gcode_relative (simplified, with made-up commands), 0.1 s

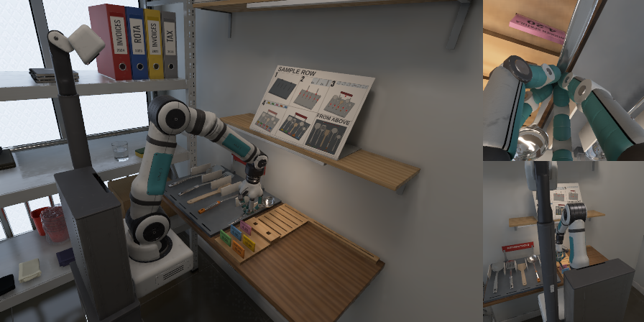R 491 -17 85, -2 12 -99, 53 84 9, 8, tips 0 -19 145, 4 -2 148, 4 9 148, -6 4 147, -18 -9 146. Base. Camera -200 -707 748, 62 67 -41, 75 -66 6

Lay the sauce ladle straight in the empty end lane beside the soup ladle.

G91 G1 X-3.0 Y18.0 Z-0.8 A0.0 B0.0 C0.0 S0.0
